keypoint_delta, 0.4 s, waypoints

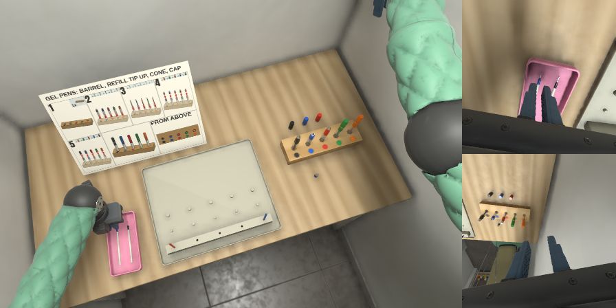R 381 654 655, 19 95 -24, 78 0 63, 30. L -355 1017 174, 2 99 -10, 98 0 21, 10. Base. Camera 1068, 0 93 37, 100 0 0

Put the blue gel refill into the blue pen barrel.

R500500500 L529460504507502526484502521 B500500500
